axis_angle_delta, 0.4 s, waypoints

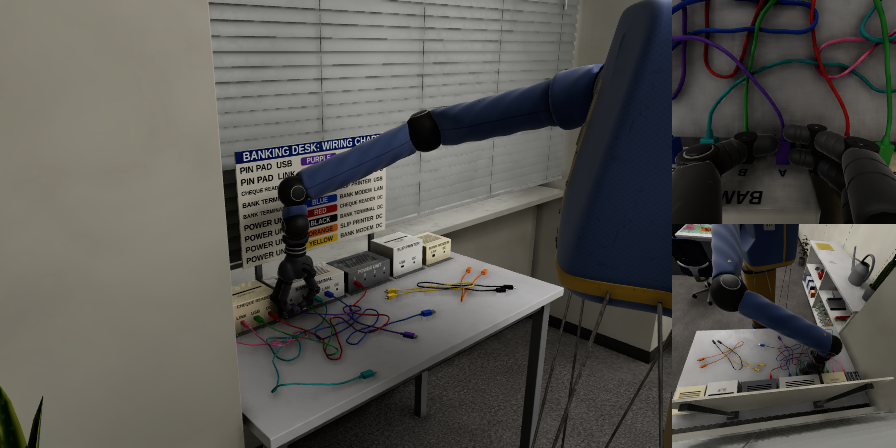R 875 -126 26, 4 0 -100, 44 90 2, 7, tips 0 -18 159, 15 8 159, -15 16 160. Camera 118 1081 721, 44 -85 -29, -89 -45 -2

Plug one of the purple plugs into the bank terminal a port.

position: 0.6 -0.4 0.0; rotation: 0.25 -0.08 -0.97 0.3; gripper: 0.0; thumb: 0.0 1.4 -0.9; index: 0.0 -1.1 -0.6; middle: 0.0 -1.2 -0.6
